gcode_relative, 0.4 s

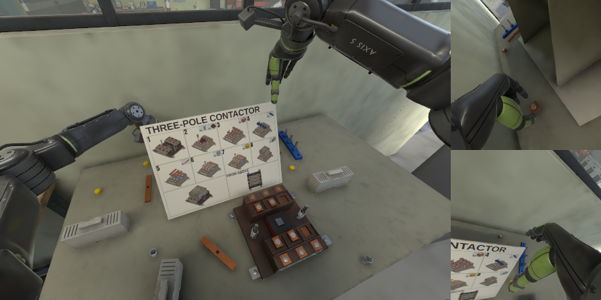R 580 -80 325, 0 0 -100, 100 0 0, 96, tips 15 -12 123, 21 106 124, 4 106 125, -13 107 122, -28 104 102. L 576 254 44, 1 1 -100, -39 92 0, 20, tips 15 -22 125, 15 -72 126, 7 -43 74, -10 -40 66, -22 -39 60. Base. Camera 106 9 535, 71 7 -70, 9 -100 0

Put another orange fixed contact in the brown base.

T2 G91 G1 X0.4 Y0.6 Z-21.4 A0.0 B0.0 C0.0 S20.0
